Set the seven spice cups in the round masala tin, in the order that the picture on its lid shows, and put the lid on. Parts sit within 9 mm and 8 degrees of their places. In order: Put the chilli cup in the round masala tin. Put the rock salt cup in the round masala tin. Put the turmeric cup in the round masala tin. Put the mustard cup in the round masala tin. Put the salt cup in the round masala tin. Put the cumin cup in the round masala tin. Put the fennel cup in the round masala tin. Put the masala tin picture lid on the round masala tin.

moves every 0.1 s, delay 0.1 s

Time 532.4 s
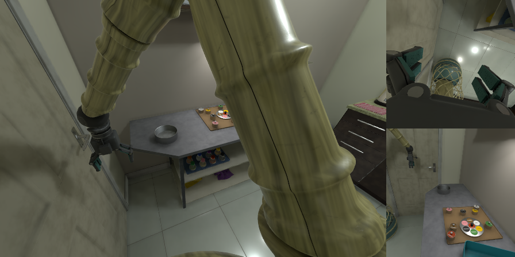C535 R420614352500600500593500536112e501475317

hold
B502500500
B508500499
B516500497
B524500496
B533500495
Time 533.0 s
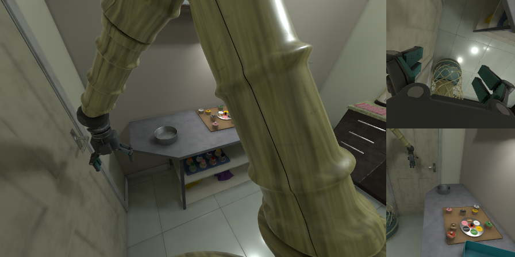C535 R420614352500600500593500536112e501475316

B539500493
B545500492
B552500492
B558499491
B561499489
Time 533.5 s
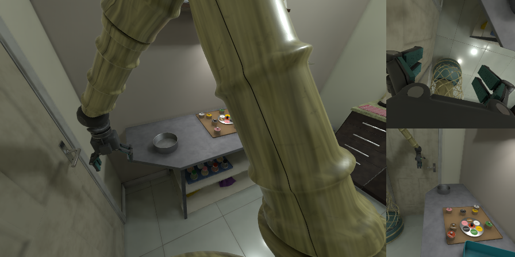C535 R420614352500600500593500536112e501475317

B563499491
B567499491
B568499490
B568499490
B567500491
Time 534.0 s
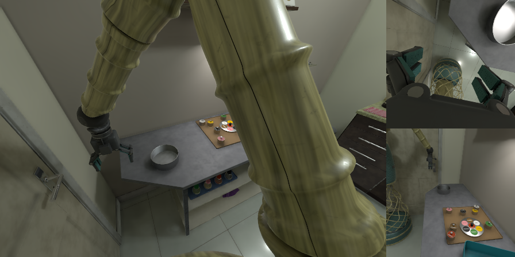C535 R420614352500600500593500536112e502475313

B563500491
B561499489
B558499490
B552500493
B547500494
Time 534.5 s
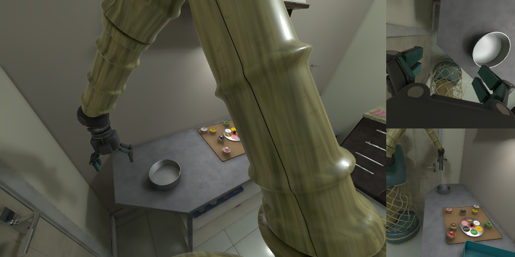C535 R420615352500600500593500536112e501475316

B541500493
B533500494
B525500495
B517500497
B510500499
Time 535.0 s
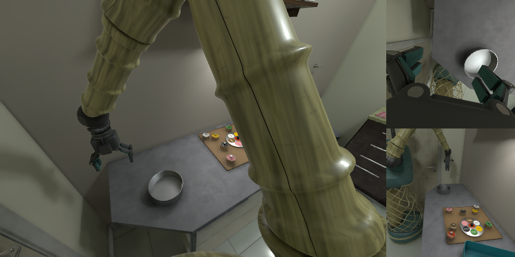C535 R420615352500600500593500536112e501475316

hold
hold
hold
hold
hold
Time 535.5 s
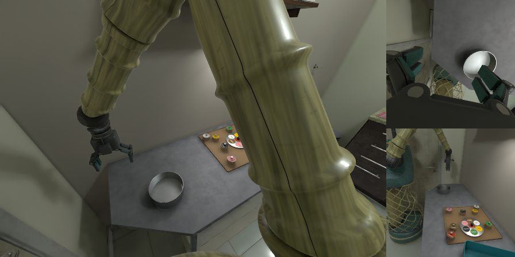C535 R420614352500600500593500536112e501475317

R511501504500501500460
R523503508500501500460
R536504513500502500460
R545506518500503500460
R549506519500503500475
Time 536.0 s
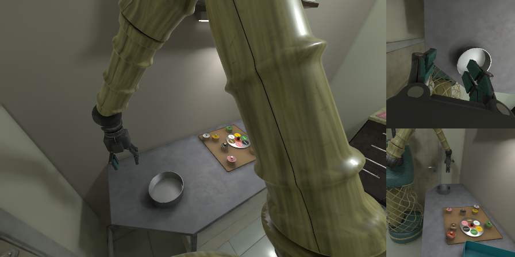C535 R434616357500600500595500533056e509473319

R549506519500503500500e532496511
R549506519500503500500e532497511
R550507519500503499500e531497508
R550507519500503499500e530498507
R550506519500503499500e530498507
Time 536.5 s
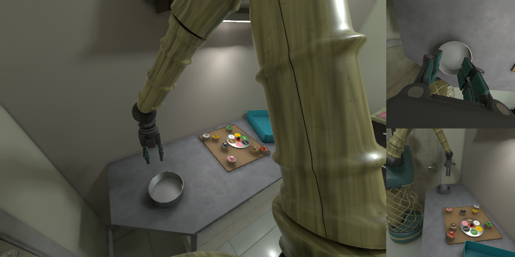C535 R459620367500600499596500528046e524471324

R550506519501503499500e530498506
R550506519501503500500e530500506
R549507518500503500500e530501506
R549506519500503499500e530502506
R550507519500503499500
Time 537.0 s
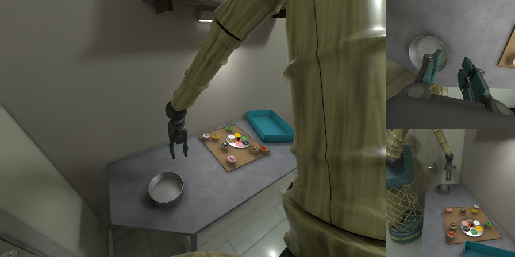C535 R486624377499600499597501522046e542471328

R550506519500503499500
R550506519501503499500
R549506520501503499500e530505504
R548506519500503499500e533507505
R550506520500503499500e532507504
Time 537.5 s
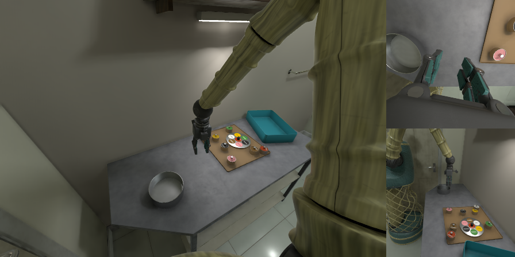C535 R514627387500600500599500517046e560474331

R550506519501503499500e530507503
R549506518501503500500e530508502
R548506519500503500500e529510502
R549506520500503499500e529511502
R550507520501503499500e530511501
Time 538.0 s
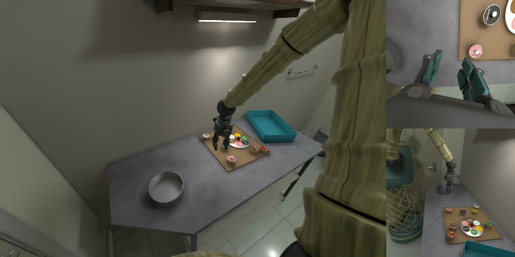C535 R544631398499600499599501511046e582480333

R549506519501503499500e529511501
R549506519500503499500
R549506519500503499500
R549506519501503499500
R549506519501503499500e528516499
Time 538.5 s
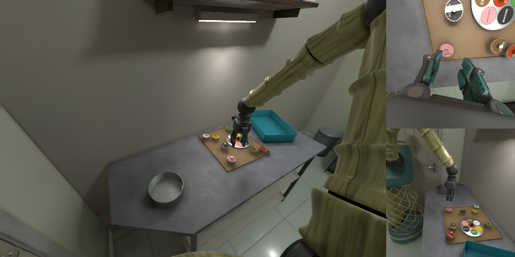C535 R571635408500600500600500505046e599488333

R550506519500503499500
R550506519500503500500
R549506520501503500500
R548507519501503499500e523519502
R548509518500503499500e523521503
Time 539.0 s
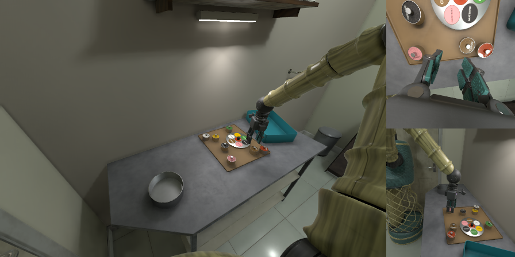C535 R596638417499600500600501500046e611496332

R548512518500503499500e522523504
R545517517501503499500
R539521515501503499500
R527524511
R514522506
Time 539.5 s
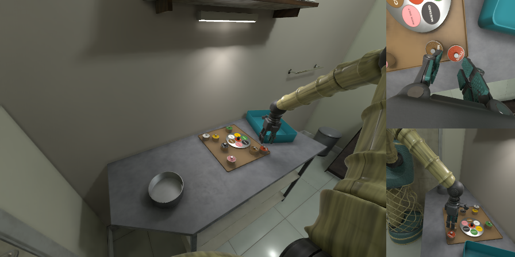C535 R620648426500600499600500495046e623509335

R504513502
R499504499
hold
R497498499500500500500
hold
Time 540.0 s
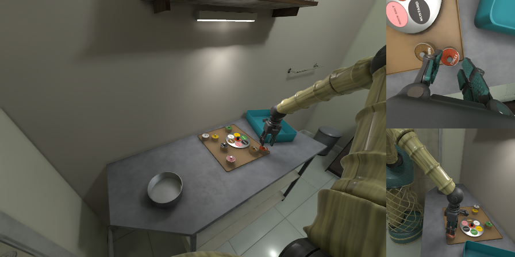C535 R621654427500600500600500495046e622514337

hold
hold
hold
R499511499
R499521499e505515506
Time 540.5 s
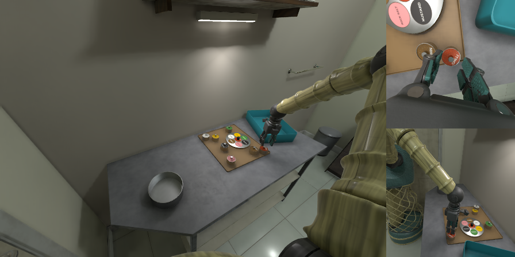C535 R622653427500600500600500495046e623514338

R500524499
R502519500
R500510500
R498501499
hold
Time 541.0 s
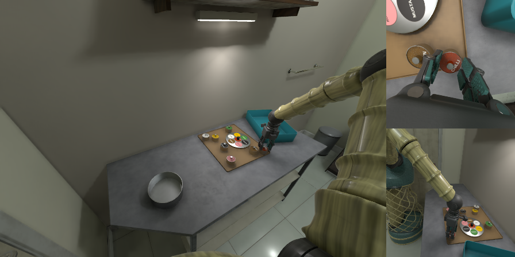C536 R621664426500600499600500495046e622520341

R496496498501500500460
R496497499500500500460
R497498499500500499460
R498499499500500499474
hold
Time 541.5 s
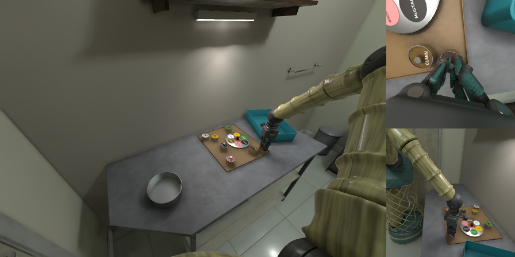C536 R620663426500600500600500495010e621518340

R500500499
hold
hold
hold
hold
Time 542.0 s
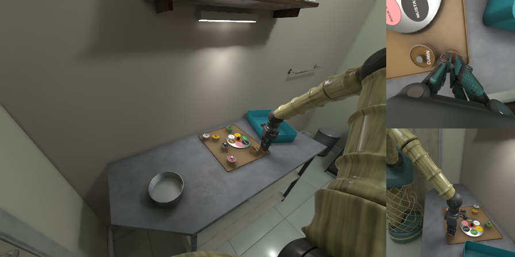C535 R622662427501600500600499495009e624519342

hold
hold
R499487499
R498474499
R493459497
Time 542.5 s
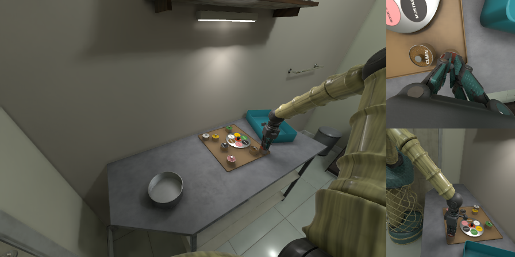C535 R622659427500600500600500494009e624518340

R486453492e497472481
R472456487
R460468481
R452480478
R448489476e482482497
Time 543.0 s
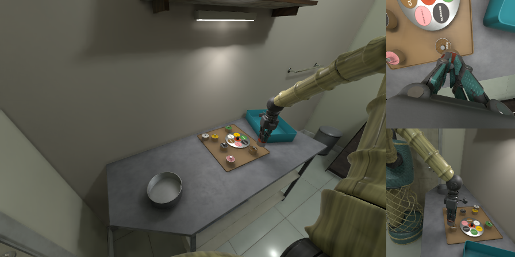C536 R607640420500600500600500494009e615501331

R448495476
R449498476
R451501477
R454502478e478488502
R455502478
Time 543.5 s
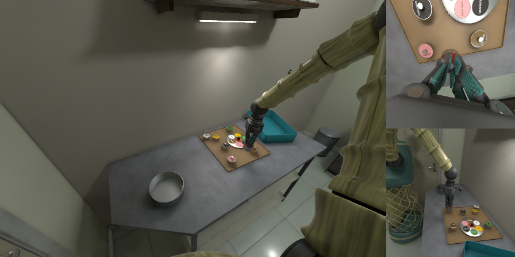C535 R583637409501600500600499494009e604490332

R452500476
R448498476
R447498475e468488501
R449498476e470490501
R452499477
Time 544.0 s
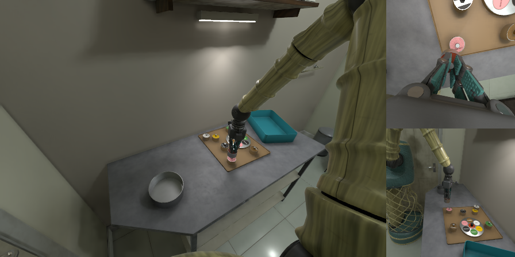C535 R555637396501600500600499494009e585481333

R453500477
R451499476
R449498476
R449498476
R450499477e467495497
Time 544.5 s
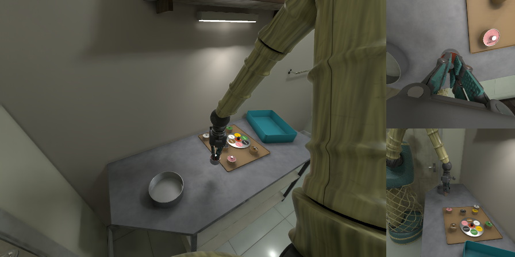C535 R528637384501600500600499494009e562476333

R451499478e469496496
R451499477e465496495
R450498476e463496493
R449498476e463497492
R450499477e464499491
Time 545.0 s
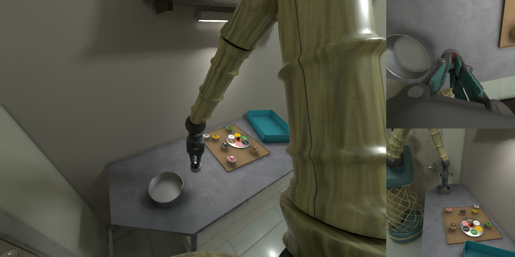C535 R499637370501600500600499494009e536473329

R451499477e465500491
R450500477e465501490
R452503478e464503492
R454507479e465506493
R465511485e471509498
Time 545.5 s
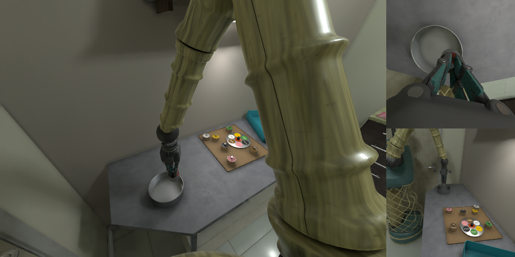C535 R472639358501600500600499494009e514474323

R478514490e477510502
R490510496e488506504
R496504499e496503503
R499500500e501501501
Re501500500
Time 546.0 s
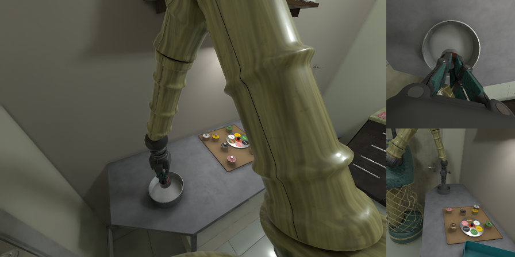C535 R466643355501600500600499494009e507477324

hold
hold
hold
R501505503
R501512504
R500521503
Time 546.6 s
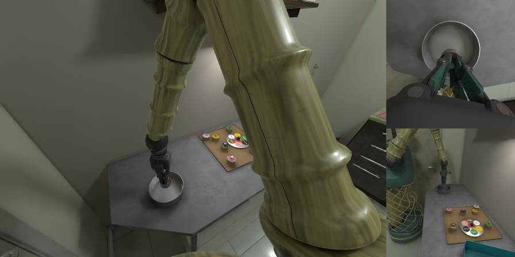C535 R466645356500600500600500494009e507477325

R500527501
R500529500
R500528499
R500522499
R500516500
